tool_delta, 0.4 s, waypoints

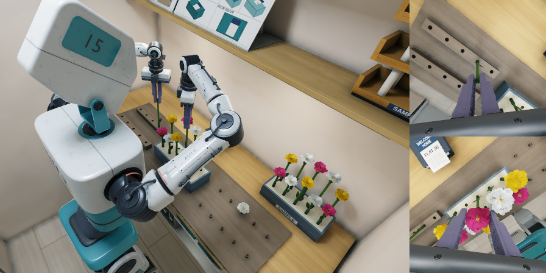R -13 654 787, 0 100 0, -8 0 -100, 45. L -173 725 1025, 0 100 0, 100 0 -8, 11. Base. Camera 945, 6 68 73, 100 -9 0

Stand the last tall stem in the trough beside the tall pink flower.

R501501509500500500490 L500500494500500500497 B500500500
